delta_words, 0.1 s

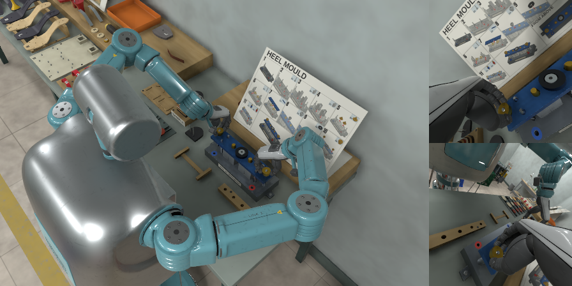R 168 1057 738, 0 100 -1, -88 1 48, 21, tips 15 28 124, 24 64 125, 6 64 125. L 13 1056 916, 0 100 0, -69 0 -72, 22, tips 16 -28 124, 24 -65 125, 6 -65 125. Base. Camera 1176, 0 78 63, 100 1 0

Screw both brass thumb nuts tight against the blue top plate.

R near 1 cw 26 close 15t502513497i499494498m500492497 L away 1 cw 26 close 15t501484495i499508498m500506498 B500500500
